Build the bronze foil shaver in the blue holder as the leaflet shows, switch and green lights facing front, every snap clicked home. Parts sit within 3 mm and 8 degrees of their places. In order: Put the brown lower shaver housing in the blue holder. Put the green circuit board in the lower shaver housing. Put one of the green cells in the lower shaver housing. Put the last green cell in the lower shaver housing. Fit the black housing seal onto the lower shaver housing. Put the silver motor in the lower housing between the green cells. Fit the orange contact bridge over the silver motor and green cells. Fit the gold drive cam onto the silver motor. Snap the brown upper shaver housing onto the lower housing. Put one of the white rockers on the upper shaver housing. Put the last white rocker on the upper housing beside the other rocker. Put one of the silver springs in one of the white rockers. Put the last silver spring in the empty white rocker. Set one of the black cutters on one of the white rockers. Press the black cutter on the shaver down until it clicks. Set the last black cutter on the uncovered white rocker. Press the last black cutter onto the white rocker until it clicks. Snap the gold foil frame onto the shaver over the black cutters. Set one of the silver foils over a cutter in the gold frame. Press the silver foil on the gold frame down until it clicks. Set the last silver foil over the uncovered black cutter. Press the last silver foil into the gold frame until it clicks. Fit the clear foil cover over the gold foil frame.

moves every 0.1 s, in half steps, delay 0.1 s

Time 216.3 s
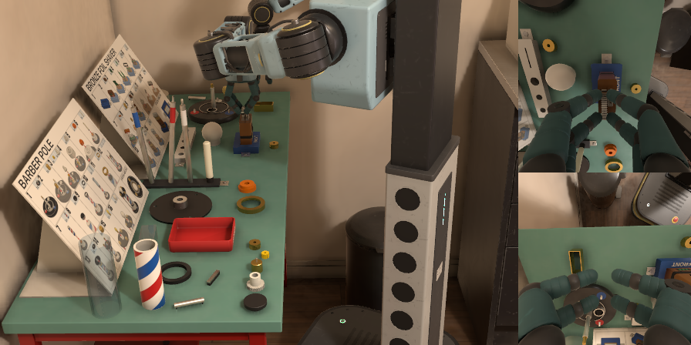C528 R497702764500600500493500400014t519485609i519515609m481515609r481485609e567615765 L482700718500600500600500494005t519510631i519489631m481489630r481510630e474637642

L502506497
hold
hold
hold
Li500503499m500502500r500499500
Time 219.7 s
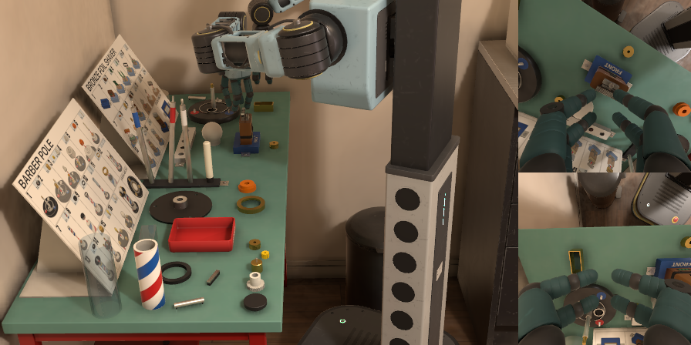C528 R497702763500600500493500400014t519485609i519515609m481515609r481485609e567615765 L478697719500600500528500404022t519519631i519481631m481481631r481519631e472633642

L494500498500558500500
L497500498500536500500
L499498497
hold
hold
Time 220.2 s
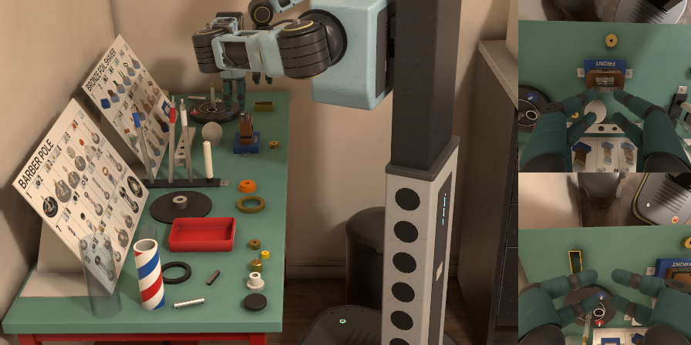C528 R497702764500600500493500400014t519485609i519515609m481515609r481485609e567615765 L477697719500600500495500400022t519519631i519481631m481481631r481519631e472633643

hold
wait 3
L501506496
L502514494
L502520494
L502522497
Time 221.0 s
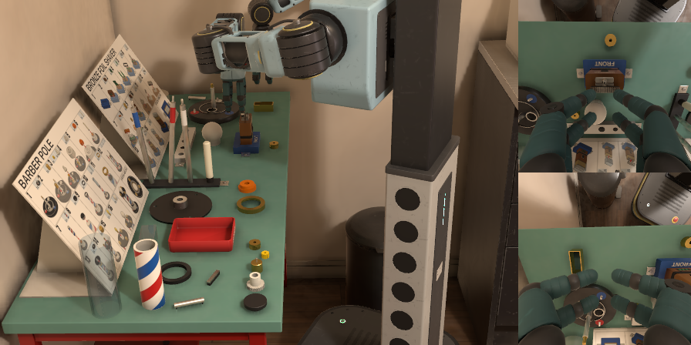C528 R497702764500600500493500400014t519485609i519515609m481515609r481485609e567615765 L477698718500600500494500400022t519519631i519481631m481481631r481519631e473634642

L502520497
L502522497
hold
hold
Lm500502500r500498500
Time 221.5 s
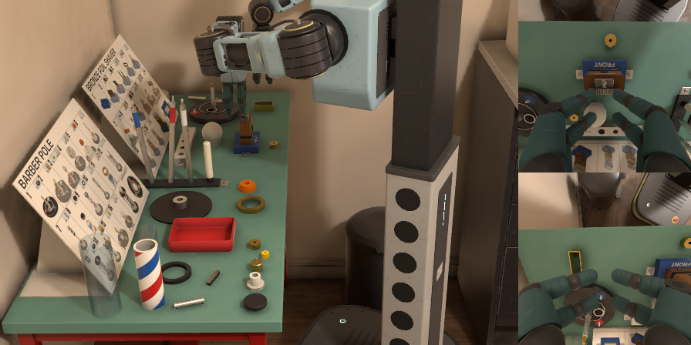C528 R497701763500600500493500400014t519485609i519515609m481515609r481485609e567615765 L477699718501600500494500400022t518519630i519481630m481481631r481519631e473634643

Lt500496499i500506499m500508498r500492498
L501518498501500503500t500491497i500513496m500515495r500485495
Lt500489496i500517494m500517493r500483493
Lt500490497i500515495m500511495r500489495
L499514497t500496500i500506499m500501500r500499500
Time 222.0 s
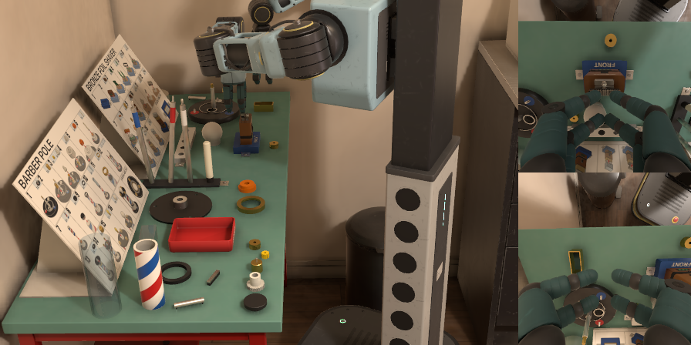C528 R497702763500600500493500400014t519485609i519515609m481515609r481485609e566615765 L477700718501600500494500400002t518511627i519493626m481494627r481506627e473635643

L501498498t500501502i500498502m500498501r500503501
L500476500t500511504i500486505m500487503r500513503
L489450483502490501500t500521504i500475505m500477504r500524504e471470479
L469428453502476501500t500522503i500474504m500474503r500525503
L452418421500462500500t500515501
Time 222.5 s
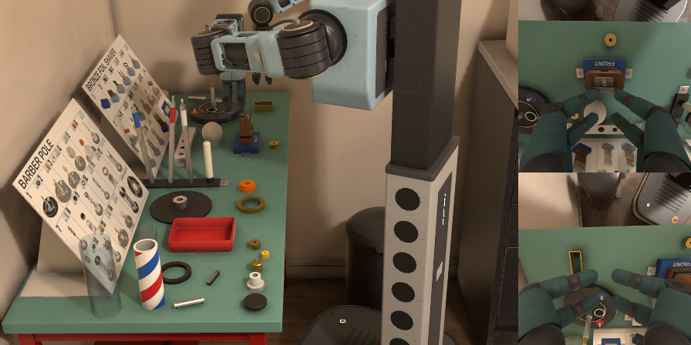C528 R497702764500600500493500400014t519485609i519515609m481515609r481485609e567615765 L477696718500600500496500400030t518525631i519479630m481479630r481521630e472634642

L439418400500452500500i500490500m500490500
L433420394498448499500
L430424392498446499500r500502500
L431424393498446499500
L430424392498446499500e458468401
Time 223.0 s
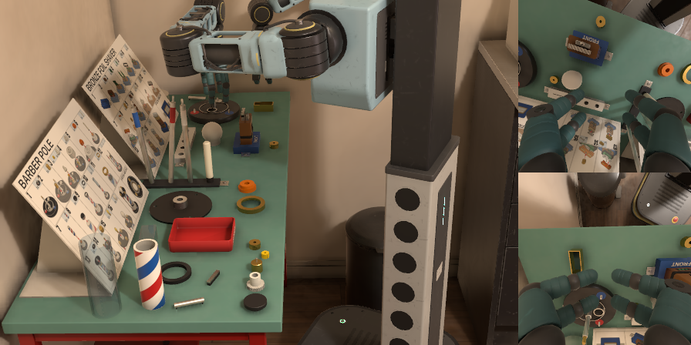C528 R497702764500600500493500400014t519485609i519515609m481515609r481485609e567615765 L463680697500600501531501405054t518535631i519465631m481465631r481535631e456626620

L431424390498446499500e466466399
L432424389498446499500
L437430385498444499500
L444440377498440499500
L451460370498436499500
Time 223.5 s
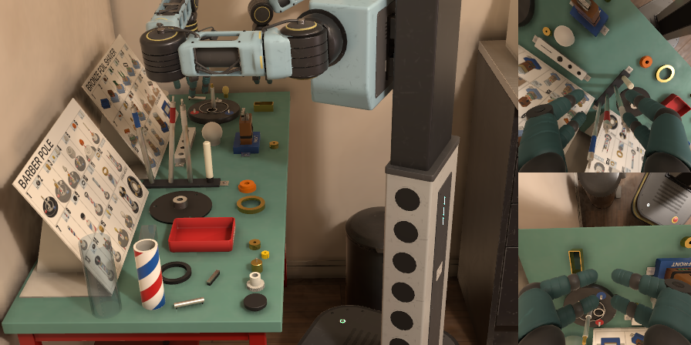C528 R497702763500600500493500400014t519485609i519515609m481515609r481485609e567615765 L450666676500600501564501423054t518535631i519465631m481465631r481535631e450620599

L457480362498432499500
L463506359498430499500e514504373
L471532362497432498500e523506374
L483552365497434498500
L494566367497434498500
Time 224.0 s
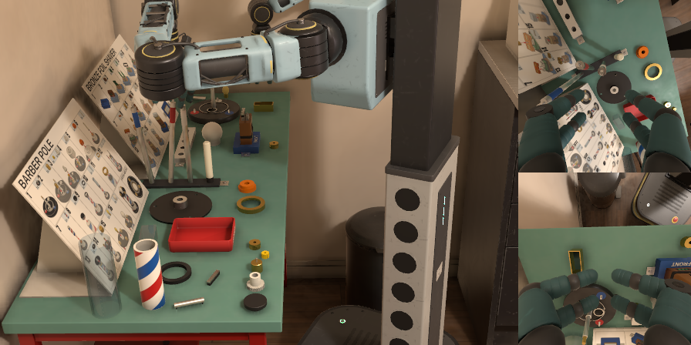C528 R497702763500600500493500400014t519485609i519515609m481515609r481485609e567615765 L443666652500600501589501455054t518535631i519465631m481465631r481535631e452621578

L503568368498436499500
L512570369498436499500
L518570371498438499500
L522570371498438499500
L524570372498438499500
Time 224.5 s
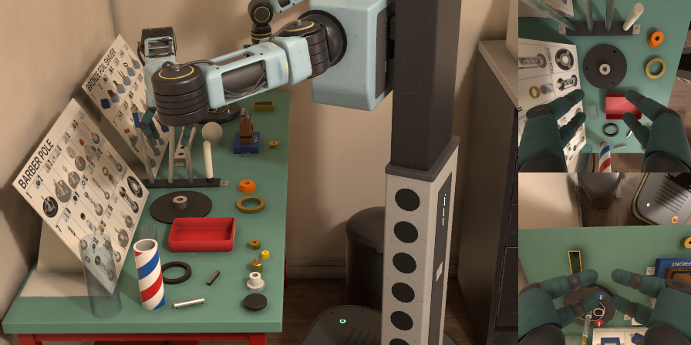C528 R496701763500600500493500400014t519485609i519515609m481515609r481485609e567615765 L444680626500600501600500498054t518535631i519465631m481465631r481535631e462624554

L526570373498438499500
L530568374500438500500
L538568377498440499500
L544568378500442500500
L552570381498444499500
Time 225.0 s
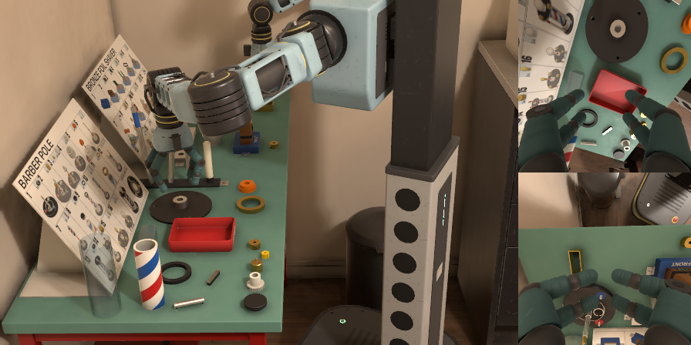C528 R496701763500600500493500400014t519485609i519515609m481515609r481485609e567615765 L449694602500600501592500539054t518535631i519465631m481465631r481535631e481621536

L557568384500444500500
L562568387498444499500e590464465
L564568387500446500500
L566568388498446499500
L563566393500448500500
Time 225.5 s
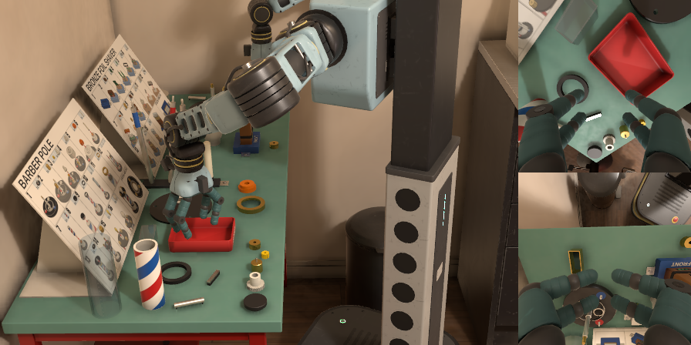C528 R496701763500600500493500400014t519485609i519515609m481515609r481485609e566615765 L462709577500600501568499573054t518535631i519465631m481465631r481535631e502612527

L557558401498452499500
L549548417499460502500
L539536437497470501500
L526524460500480500500
L514514478
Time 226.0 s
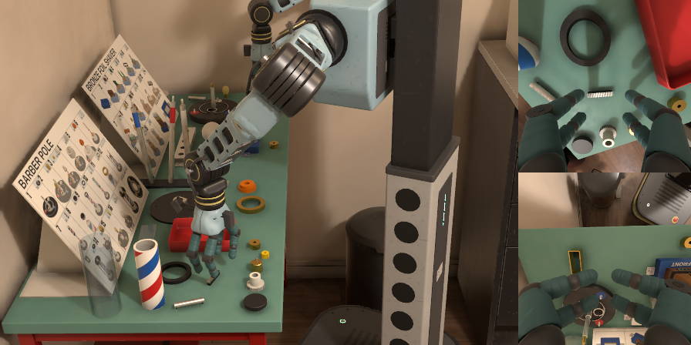C528 R496701763500600500493500400014t519485609i519515609m481515609r481485609e566615765 L471719561500600500547500589054t518535631i519465631m481465631r481535631e510608526

L507506490500496500500
hold
hold
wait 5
L503500502
hold
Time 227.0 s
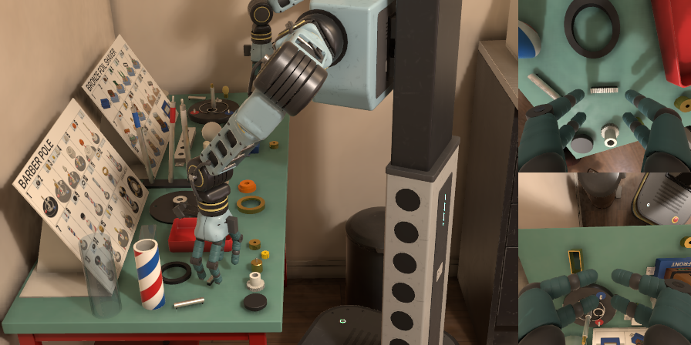C528 R496701763500600500493500400014t519485609i519515609m481515609r481485609e566615765 L471720560500600500545500589054t518535631i519465631m481465631r481535631e510608526

hold
L502498501
hold
hold
L504514498500496500500
L508528495500492500500
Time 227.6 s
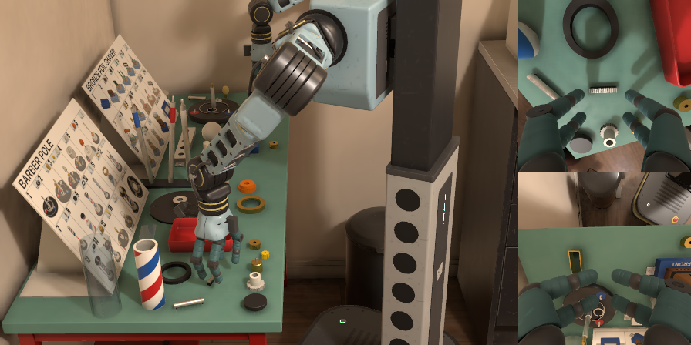C528 R496701763500600500493500400014t519485609i519515609m481515609r481485609e566615765 L471720560500600500545500589054t518535631i519465631m481465631r481535631e510608526

L508536495e484520499
L504532498
L501522498
hold
hold
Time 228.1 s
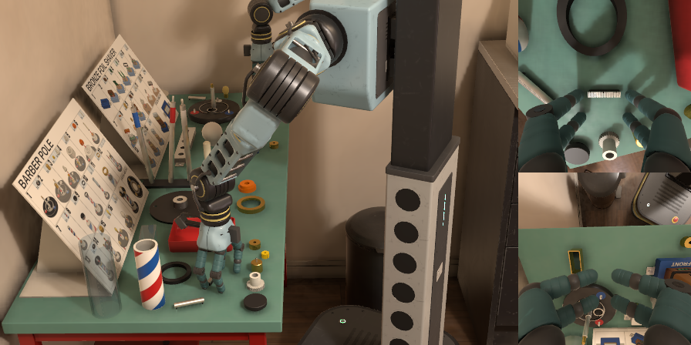C528 R496701763500600500493500400014t519485609i519515609m481515609r481485609e566615765 L472726560500600500542500591054t518535631i519465631m481465631r481535631e507611526

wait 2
Lt500488500i500512500m500512500r500488500
L503500499
Lt500489500i500512500m500512500r500489500
Lt500498499i500504499m500503499r500497499
hold
